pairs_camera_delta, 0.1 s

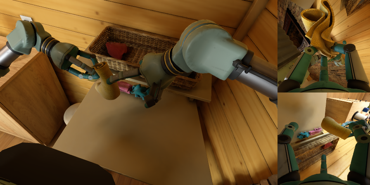R -12 -30 485, -55 22 80, -51 -85 -11, 140, tips 0 -78 146, 67 39 146, -67 39 147. L -145 -62 550, 84 52 12, 39 -75 53, 3, tips 0 19 146, 4 -1 148, -5 -1 149. Base. Camera 874, 7 -61 -79

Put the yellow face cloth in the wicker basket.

R: position x=+2 y=+1 z=+1 rotation rx=+0.8 ry=+0.5 rz=-1.6 grip=+1 thumb thumb_x=+0 thumb_y=+1 thumb_z=+0 index index_x=+1 index_y=+1 index_z=+0 middle middle_x=+0 middle_y=+0 middle_z=+0 | L: position x=-1 y=-2 z=+1 rotation rx=+1.5 ry=-0.5 rz=+2.4 grip=+48 thumb thumb_x=+0 thumb_y=-33 thumb_z=-22 index index_x=-42 index_y=+23 index_z=-48 middle middle_x=+43 middle_y=+23 middle_z=-49 | base forward=+0 left=+0 turn_left=+0.0
